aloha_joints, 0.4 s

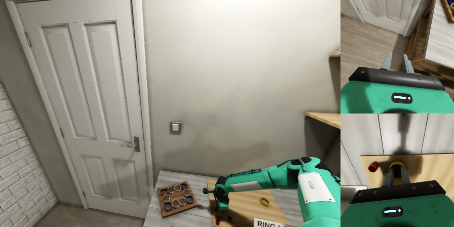R joints 67 68 -114 89 79 -45 -37, 460 -507 786, -1 0 -100, 91 -42 -1, 20. L joints 38 58 -92 125 -6 -52 76, 434 189 863, 63 -27 -73, -40 -91 -1, 30. Torso joints 774. Base. Camera 139 -39 1605, 85 -38 -35, -41 -91 0
[0.663, 1.009, -1.611, 2.179, -0.112, -0.902, 1.319, 0.27, 1.171, 1.179, -1.993, 1.560, 1.371, -0.793, -0.640, 0.18, 0.774, 0.000, 0.000, 0.000]

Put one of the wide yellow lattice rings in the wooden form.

[0.662, 1.010, -1.611, 2.180, -0.112, -0.901, 1.319, 0.27, 1.211, 1.215, -1.974, 1.616, 1.365, -0.852, -0.632, 0.22, 0.774, 0.000, 0.000, 0.000]
